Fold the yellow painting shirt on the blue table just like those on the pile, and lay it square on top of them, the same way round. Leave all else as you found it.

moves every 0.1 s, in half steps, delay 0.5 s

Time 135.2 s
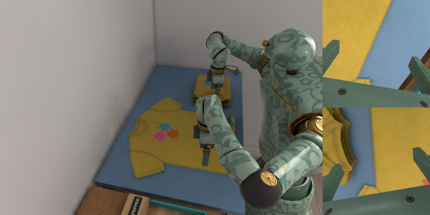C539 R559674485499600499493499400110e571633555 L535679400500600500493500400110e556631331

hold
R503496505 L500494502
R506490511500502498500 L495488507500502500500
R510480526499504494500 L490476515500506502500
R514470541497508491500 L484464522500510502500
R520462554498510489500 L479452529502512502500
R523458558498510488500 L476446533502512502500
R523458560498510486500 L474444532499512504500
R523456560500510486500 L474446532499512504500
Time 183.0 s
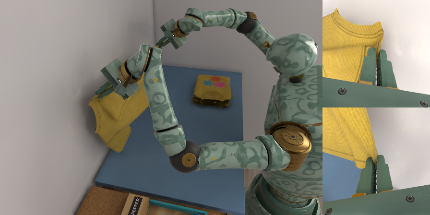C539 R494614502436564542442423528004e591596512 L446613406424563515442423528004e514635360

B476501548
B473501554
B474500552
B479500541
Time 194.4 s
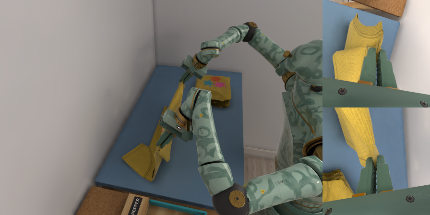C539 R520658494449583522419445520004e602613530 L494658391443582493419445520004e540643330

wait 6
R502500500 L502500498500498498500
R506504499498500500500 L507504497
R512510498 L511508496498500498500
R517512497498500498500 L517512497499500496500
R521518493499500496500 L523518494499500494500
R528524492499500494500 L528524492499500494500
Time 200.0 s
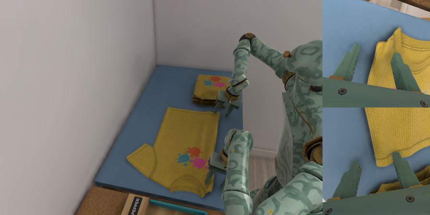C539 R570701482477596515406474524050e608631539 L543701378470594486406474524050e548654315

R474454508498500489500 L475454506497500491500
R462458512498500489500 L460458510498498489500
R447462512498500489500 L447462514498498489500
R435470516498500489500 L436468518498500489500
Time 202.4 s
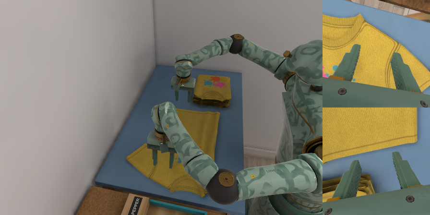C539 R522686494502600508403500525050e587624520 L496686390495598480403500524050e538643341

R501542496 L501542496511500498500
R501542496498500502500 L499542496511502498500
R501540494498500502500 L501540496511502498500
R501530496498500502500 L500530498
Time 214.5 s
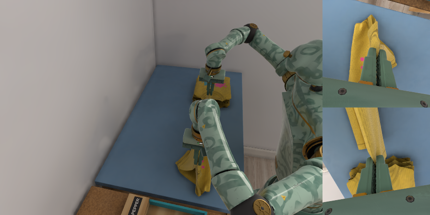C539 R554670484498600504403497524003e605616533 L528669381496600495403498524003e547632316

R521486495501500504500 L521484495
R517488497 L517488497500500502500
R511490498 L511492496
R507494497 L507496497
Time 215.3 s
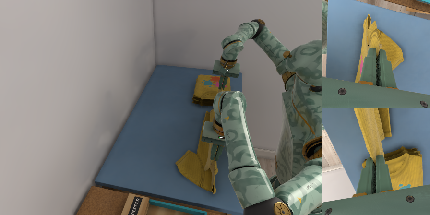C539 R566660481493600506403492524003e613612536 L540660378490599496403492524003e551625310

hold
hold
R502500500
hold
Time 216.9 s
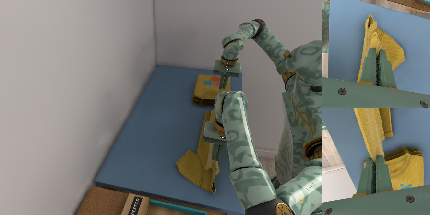C539 R566660481493600505403492525003e613612536 L540660378491600497403492524003e552624310

R485526504499500492500 L485526504497500491500
R481526505499500492500 L479526505499500494500
R477528506497500493500 L477528506499500494500
R472526508497500493500 L472526508499500494500
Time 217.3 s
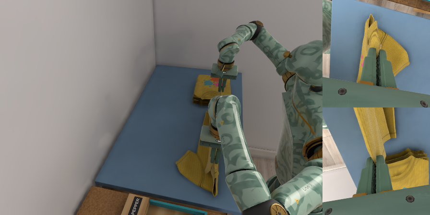C539 R565665481500600503403499525003e611614536 L539665378498600495403499524003e551627311

R470526507499500494500 L470526507499500494500
R468526507499500494500 L468526507499500494500
R468526507499500494500 L466526509499500494500
R468526509499500496500 L466524509499500494500
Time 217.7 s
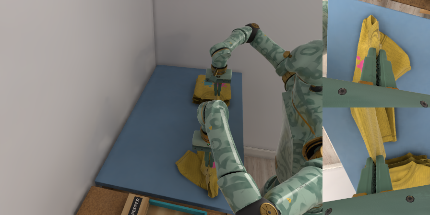C539 R562670482506600502403505525003e607617535 L536670378504600494403505524003e549631313

R468526509499500496500 L468524509497500495500
R468524507497500493500 L470526509497500495500
R470526507497500493500 L470526507499500494500e488526526
R472526508499500494500 L470526507499500494500
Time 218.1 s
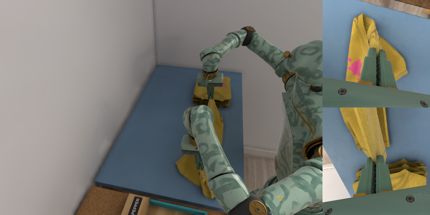C539 R555676484512599501404511525003e602619532 L529676380509599493404511524003e546635316

R475526506499500494500 L472526508499500494500
R473526506499500494500 L474526508499500494500
R473526506499500494500 L475526506499500494500
R472526508497500493500 L473526506497500493500
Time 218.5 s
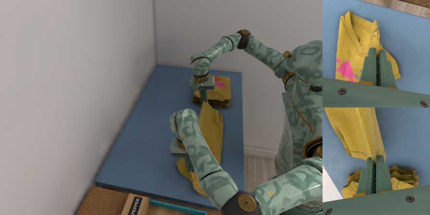C539 R547683486517599499404517524003e597622529 L521683382515598491404517524003e543638322

R474526508497500493500 L472524508497500493500
R474526508499500494500 L472524508499500494500
R475526506499500494500 L475526506499500496500
R475522504499500494500 L477524506499500496500
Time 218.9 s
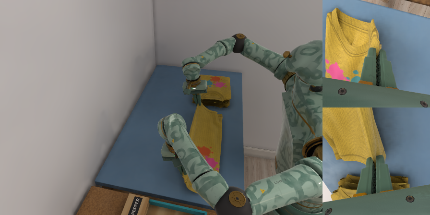C539 R542688487522598498405522524003e591625525 L516688384520598490405522524003e541643327

R479520505499500494500 L479520507499500496500
R483518505499500496500 L481516505499500496500
R485514504498500498500 L483514503499500496500
R488510502500500498500 L487510504
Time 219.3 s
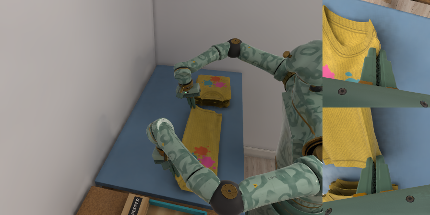C539 R535694489527596496407527524003e585629520 L509694385526596489407528523003e539647334

R491508503500500498500 L491508503
R494506501 L496504501500500500500
R498502502500500498500 L498502502500500498500
R500500500
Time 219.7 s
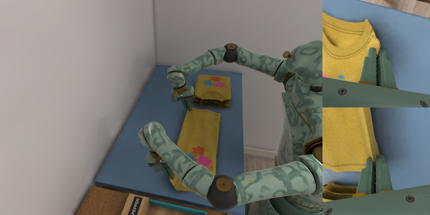C539 R530700490532595495408532523003e580632515 L504700387530595487408532523003e538649341

hold
hold
hold
hold
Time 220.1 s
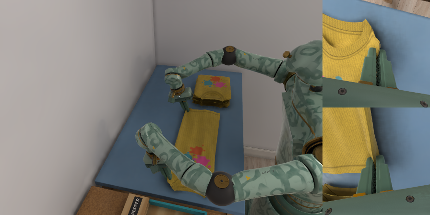C539 R528702490533594495409533523003e578634511 L502701387531594487408533523003e538651344

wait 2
R493496503498500500513 L492496501498500500513
R485494506498498500530 L483494503498500498530
R481494505 L481494505
R481494505500500500517 L481494505500500500516
R481494503 L481492503499500504500
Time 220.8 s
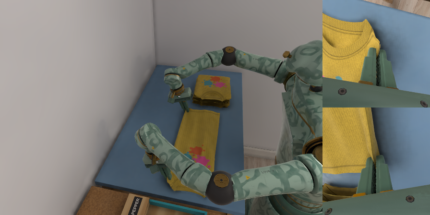C539 R528702491533594495409534523003e578635511 L502702387531594487409533523003e538651345

R483492503501500504500 L483492503
R489488502 L489490502501500504500
R496484501501500504500 L497484504501500504500
R498474500503500507500 L500472500501500506500
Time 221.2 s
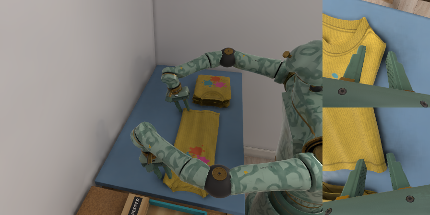C539 R524701492534594495409534522047e576635508 L498701388533594487409535523047e537650349

R500462502502500511500 L500462500502500511500
R504450501504500515500 L504450499504500515500
R511444498503500517500 L511444498503500517500
R521442495505500519500 L521442493505500519500
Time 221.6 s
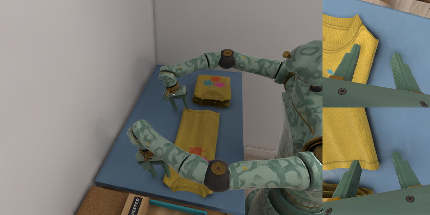C539 R521699492532595495408532523050e574635504 L495699389530594487408532523050e537649353

R532442493505500519500 L532444491505500519500
R538446490505500517500 L538448490505500517500
R540450490504500515500 L540452490504500515500e512482451
R540456490502500512500 L542456489504500511500
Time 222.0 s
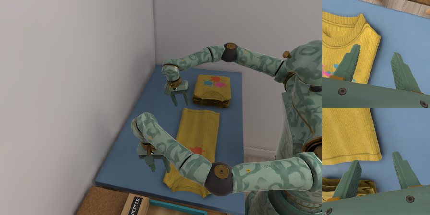C539 R521690492523597498406523523050e578629509 L495690389521597489406524523050e537645348

R542460489502500511500 L544458489503500509500
R542464489503500507500 L544464489501500506500
R540470490501500504500 L538472488501500504500
R529482495500500502500 L528482492502500502500
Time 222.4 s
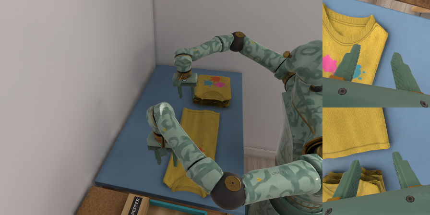C539 R528678491510600501403509524050e587620519 L502678387507599492403509524050e539639335

R517490497 L519490495
R509496497500500500500
hold
L502498500
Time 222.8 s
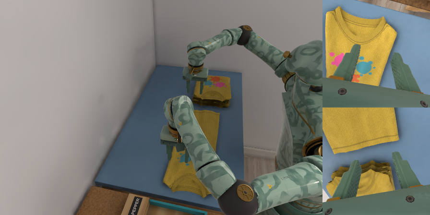C539 R537670488502600503403501524050e596616526 L511670385500600494403501524050e542634326

R500498500
hold
hold
R500498498
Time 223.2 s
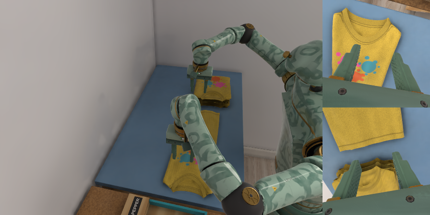C539 R540668488501600503403500524050e599614528 L514668384499600495403500524050e543632323

R499498496 B500500498
R497500491500498500500 B501500496
R498500488500496500500 B502500493
R494500485500496500500 B502500491
R493498483500496500500 B502500489
R493498479500496500500 B503500488
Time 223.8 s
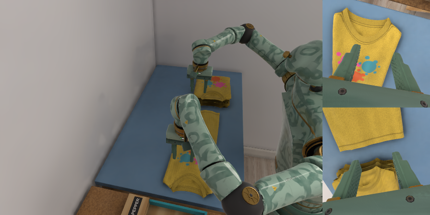C539 R540668487501600503403500524050e599614528 L514668384499600495403500524050e543632323

R492500474500494500500 B503501486
R488500472500494500500 B503501484
R487498468500492500500 B504500482
R487498468500492502500 B504500481
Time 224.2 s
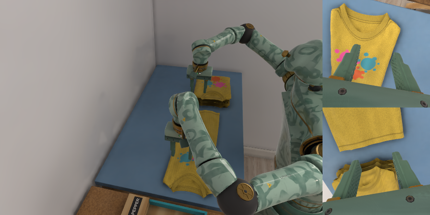C539 R540668488501600503403500524050e599614528 L513668388499600495404501526050e541632326

R487500468500492502500 B504500480
R488498462500492500500 B504501479
R486498459500490500500 B505501478
R484500459500490500500 B505500477
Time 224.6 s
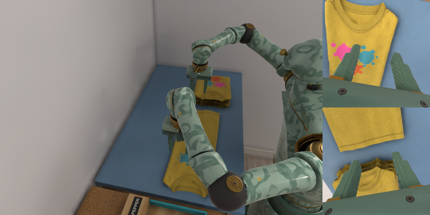C539 R540668487501600503403500524050e599614527 L511668394499600495405500531050e536632331

R484500461498492500500 B505500476
R486500461498492500500 B505500476
R484498459500490502500 B505501477
R484498459500490502500 B505501477
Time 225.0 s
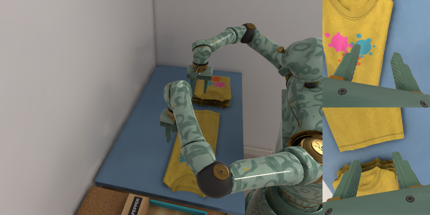C539 R540668487501600503403500524050e599613526 L509668403498600495407500536050e530632339

R484498459500490500500 B505500477
R486498461500490500500 B505500478
R488500464500492500500 B504500479
R486500463500492500500 B504501479
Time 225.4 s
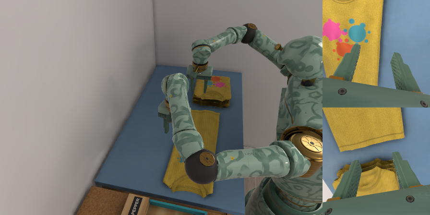C539 R540668487501600503403501524050e600613525 L507668415498600495410501543050e524632349

R487498466500492502500 B504501480
R489498470500494502500 B504500482
R490498472500494500500 B504500484
R492498474500494500500 B503500486
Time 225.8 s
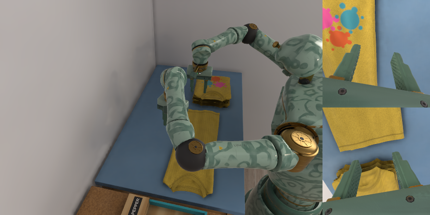C539 R540668487501600503403500523050e601613523 L506668426498600495413501549050e518632359

R492498476500494500500 B502500487
R493500481 B502500489
R494498485500496500500 B502501491
R496498489 B502501493
